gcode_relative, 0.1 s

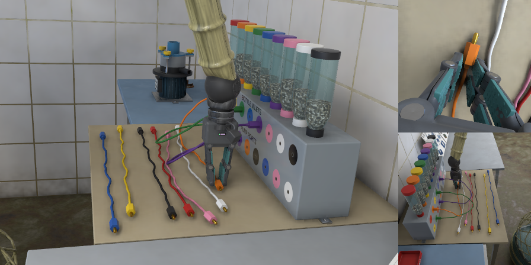R 751 -319 20, -2 -6 -100, -98 18 1, 18. Base. Camera 327 -1335 503, 32 89 -32, 94 -32 5

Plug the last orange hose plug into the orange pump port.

G91 G1 X0.0 Y0.0 Z8.0 A0.0 B0.0 C0.0 S14.9
